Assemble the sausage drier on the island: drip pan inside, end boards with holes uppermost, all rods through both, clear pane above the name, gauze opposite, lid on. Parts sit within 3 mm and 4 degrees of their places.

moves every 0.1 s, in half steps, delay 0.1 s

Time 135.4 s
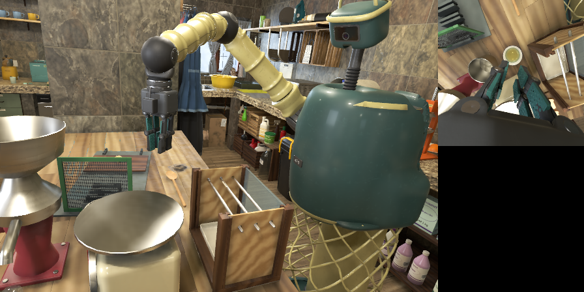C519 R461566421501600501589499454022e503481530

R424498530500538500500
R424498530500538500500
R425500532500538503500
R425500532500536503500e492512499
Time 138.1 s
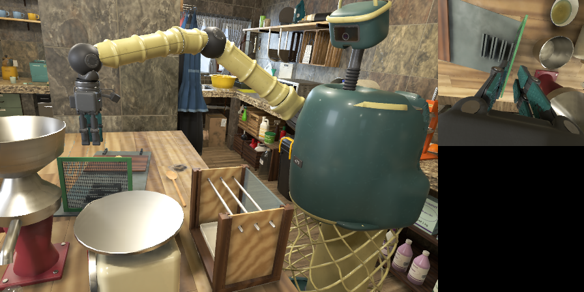C519 R407576443500600500516500401024e492496526

R500580500e481528505
R503566500e486524501
R502544499e492516499
R500524500e496510501
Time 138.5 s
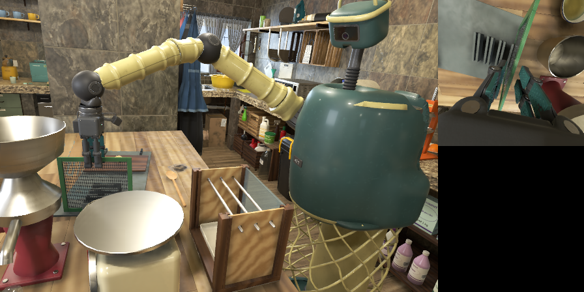C519 R407594443500600500516500401028e488502526

hold
hold
hold
hold
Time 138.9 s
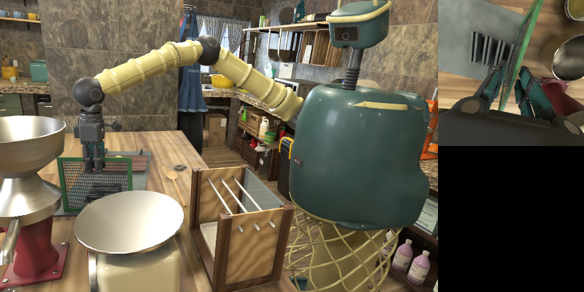C519 R407597444500600500516500401028e488503526

hold
R500500500500500500472
hold
hold
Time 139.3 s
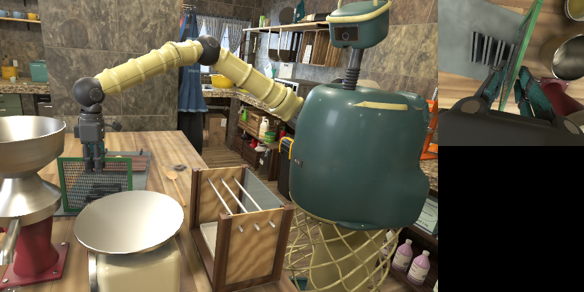C519 R407597443500600500516500401018e488503526

hold
hold
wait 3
R502462499
R503424500
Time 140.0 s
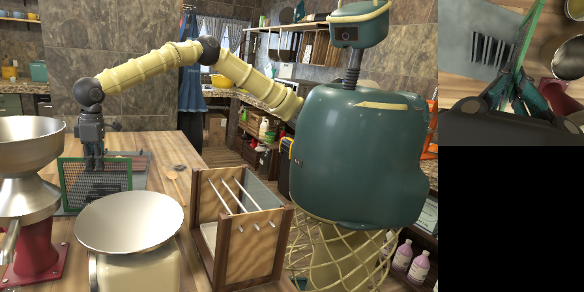C519 R407596444500600500516500401005e488503526

R503398500e521464504
R504394499e520468502
R502394499e522468498
R505394496500498500500e522468495
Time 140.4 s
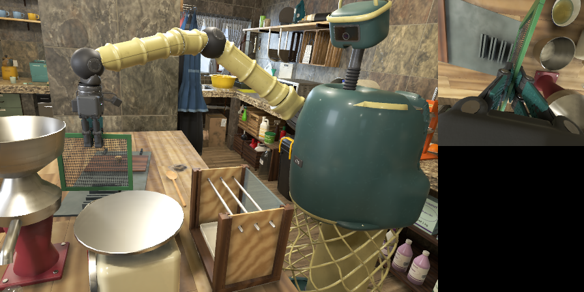C519 R408574444500600500516500401005e492496527

R511394494500494500500e523470494
R518394491500492500500e524470491
R527398486500486500500e524468491
R535402482501482502500e527468491
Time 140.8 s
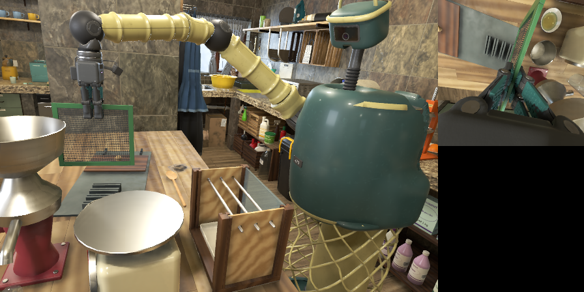C519 R410551442500600500521500402005e497489526

R546410478501476502500e528468493
R557418472500470500500e527468496
R565436469502466499500
R566454467502464499500
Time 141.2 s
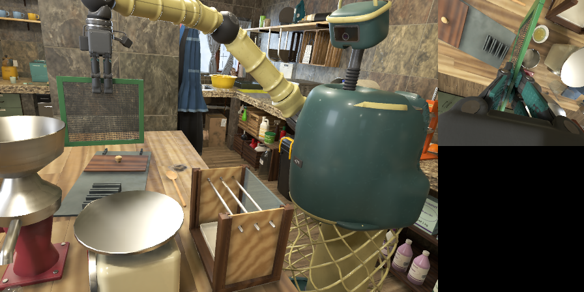C519 R421532436499600500541500409005e503482525

R568470466500464497500
R568482466499464498500
R568490466500464500500
R568494466500464500500e509488505
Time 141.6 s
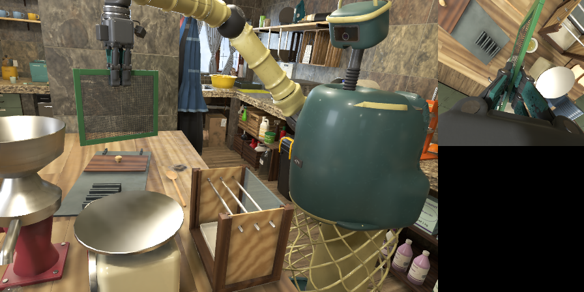C519 R436526429500600500564500424005e508476525

R569498465500462497500e505494506
R568500466500462497500e507492502
R568500466499464498500e508492501
R568498466500464500500e509494498
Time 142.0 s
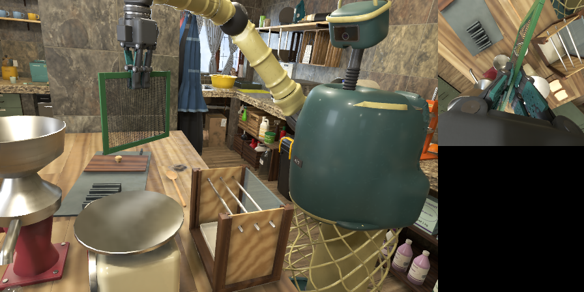C519 R451526421500600500584500445005e511473526

R568498466500464500500e506494495
R568498466502464499500e505496493
R568500466500464497500e505496491
R568500466499464498500e507496489
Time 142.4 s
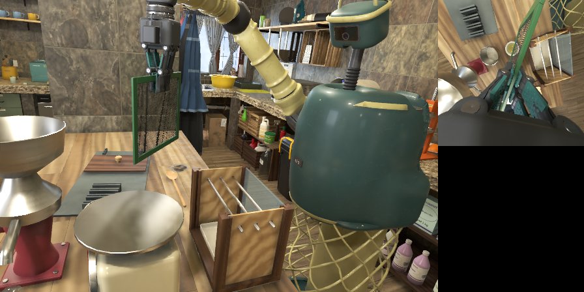C519 R466526414500600501596500470005e513472525

R568498466500464500500e506498488
R569498468500464500500
R568500466502464499500
R568500466502464499500
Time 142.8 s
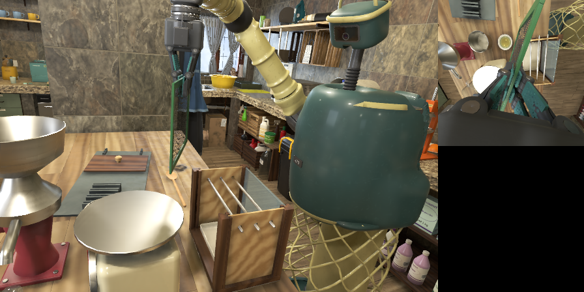C519 R481526406500600500600500498005e514471522

R566504467499464498500
R563510470499466498500
R550530475500472500500e490512485
R536548481500480500500
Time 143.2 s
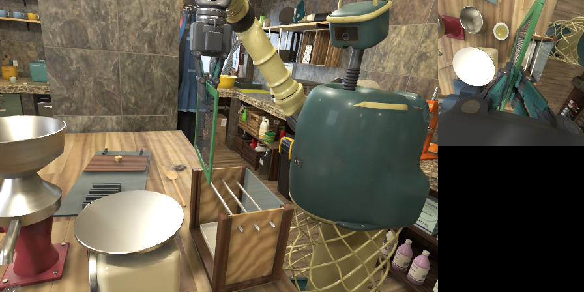C519 R495527399500600501597500524005e516470518

R521556488500488497500
R509546495
R504526499500498500500
hold
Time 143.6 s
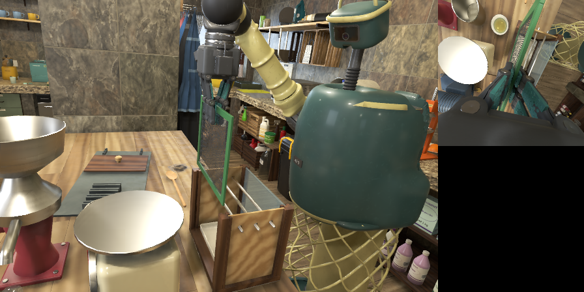C519 R499538397501600501595499532005e513473516

hold
hold
hold
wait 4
R501508504499500498500
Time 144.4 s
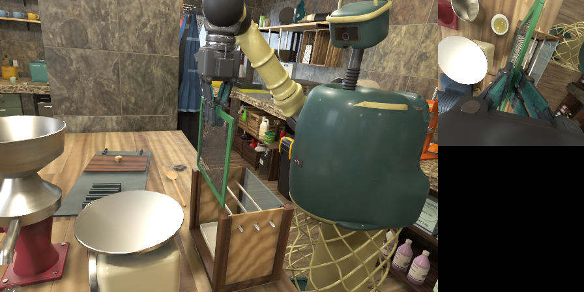C519 R499539397500600501595499532005e513474516

R502516506496500498500
hold
R498500501
R500498500
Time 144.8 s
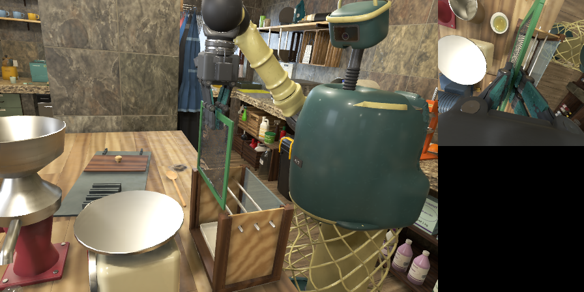C519 R499541397501600499595499532005e512474518

hold
hold
hold
hold
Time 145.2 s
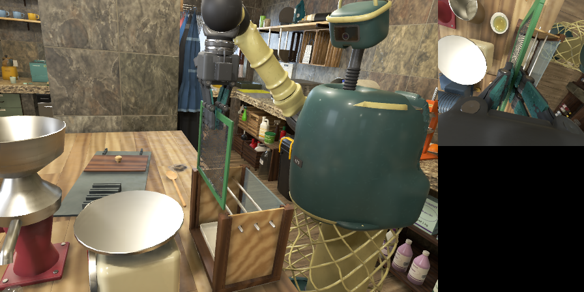C519 R499541397501600499595499532005e512474518

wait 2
R503504500
R503508500
R502510499
R500510500e492508499
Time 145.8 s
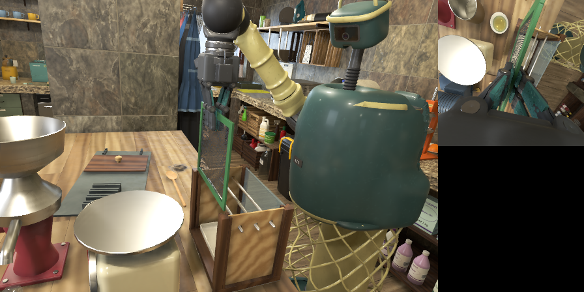C519 R499542397501600499595499532005e511474518

R500512500
R500512500
hold
hold
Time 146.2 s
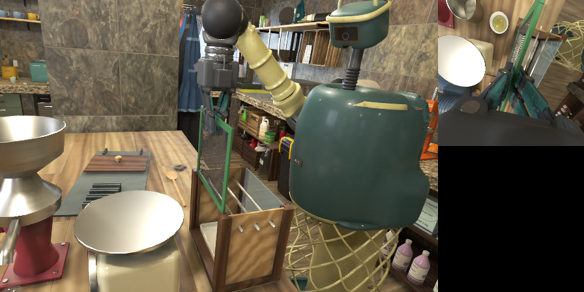C519 R499545397501600499595499532005e510475518

hold
R500500500
R500506500
R500532500
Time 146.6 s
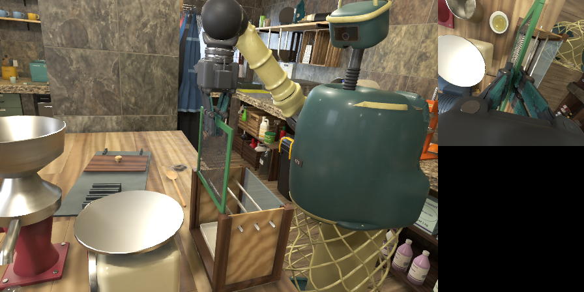C519 R499545397501600499595499532005e510476518

R500560500
R500580500e479524494
R500586500e475528492
R501588502e477528490
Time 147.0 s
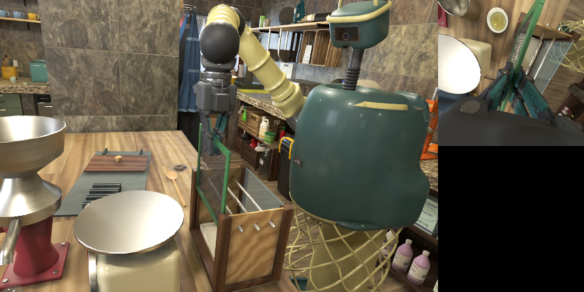C519 R499559397501600499595499532005e507479517

R501588502e480528488
R500588500e482528484
R500586500e482528481
R501576502
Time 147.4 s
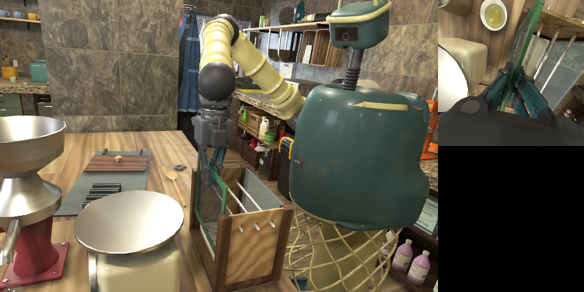C519 R499579397501600499595499532005e502485514

R501564502
R501544502
R501530502
R501514502
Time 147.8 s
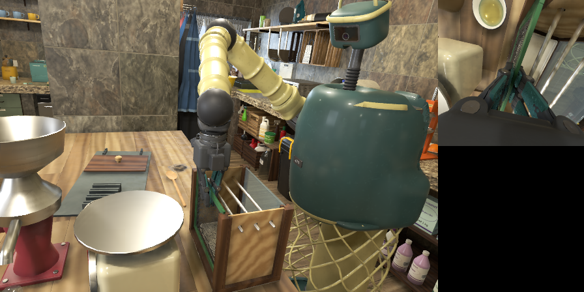C519 R499592397501600499595499533005e500489510

R501504502
hold
hold
R501504502499500498516
hold
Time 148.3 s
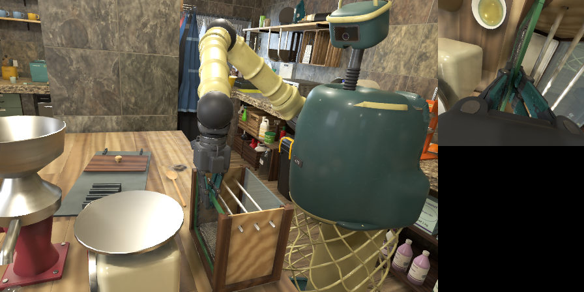C519 R499593397501600499595500533005e500490510

hold
hold
R500478500e501496504
R500442500e508484514
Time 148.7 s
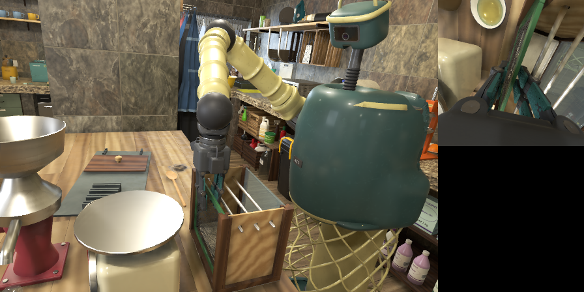C519 R499593398501600499595499533022e500490510

R498424504500502500500e514474520
R496428508e514474520
R484448521500508500500e510480528
R464472542502516499500e501486543
